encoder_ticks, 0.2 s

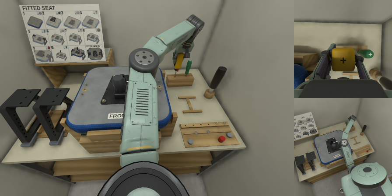R joints -3 105 95 52 94 79 130, 941 -260 930, 42 1 -91, 1 -100 0, 41. Torso joints 599. Base. Head -4 47. Camera 236 -6 1328, 68 -5 -73, -7 -100 0
2013,3246,3131,2636,3119,2950,3523,41,599,0,0,2048,2003,2582

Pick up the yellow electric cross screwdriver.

2028,3275,3117,2598,3103,2981,3551,32,599,0,0,2048,2002,2582
